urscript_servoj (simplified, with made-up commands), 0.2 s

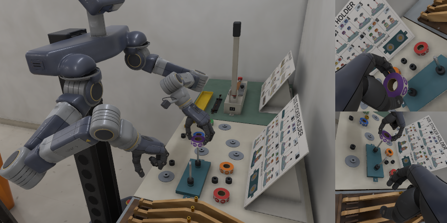R joints 92 67 -65 108 101 -93 -43, 361 -329 208, 1 1 -100, 54 84 1, 44, tips 15 17 124, 24 76 125, 6 76 125, -10 40 66, -21 39 59. L joints 8 67 -78 104 33 -98 74, 438 -52 153, 0 0 -100, -99 16 0, 49, tips 15 -14 124, 23 -78 125, 6 -79 125, -10 -42 56, -22 -42 51. Torso joints 589. Base. Camera 637 -874 697, -32 83 -45, 94 34 -5
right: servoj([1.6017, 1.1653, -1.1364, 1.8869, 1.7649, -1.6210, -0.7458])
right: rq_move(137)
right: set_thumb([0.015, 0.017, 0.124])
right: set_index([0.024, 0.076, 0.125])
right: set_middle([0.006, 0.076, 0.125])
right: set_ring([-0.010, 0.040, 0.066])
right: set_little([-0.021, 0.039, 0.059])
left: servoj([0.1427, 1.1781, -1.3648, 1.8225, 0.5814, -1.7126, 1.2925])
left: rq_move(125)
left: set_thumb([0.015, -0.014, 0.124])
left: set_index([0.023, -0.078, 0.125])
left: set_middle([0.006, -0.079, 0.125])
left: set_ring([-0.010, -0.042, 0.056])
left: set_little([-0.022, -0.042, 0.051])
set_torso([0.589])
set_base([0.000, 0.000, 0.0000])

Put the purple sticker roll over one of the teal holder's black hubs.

right: servoj([1.6025, 1.1648, -1.1366, 1.8880, 1.7649, -1.6212, -0.7456])
right: rq_move(138)
right: set_thumb([0.015, 0.016, 0.124])
right: set_ring([-0.010, 0.041, 0.065])
right: set_little([-0.022, 0.039, 0.059])
left: servoj([0.1501, 1.1708, -1.3819, 1.8222, 0.5726, -1.6994, 1.2976])
left: rq_move(165)
left: set_thumb([0.014, -0.032, 0.121])
left: set_index([0.023, -0.069, 0.124])
left: set_middle([0.006, -0.069, 0.123])
left: set_ring([-0.011, -0.042, 0.056])
left: set_little([-0.021, -0.042, 0.051])
set_base([0.000, 0.000, 0.0001])
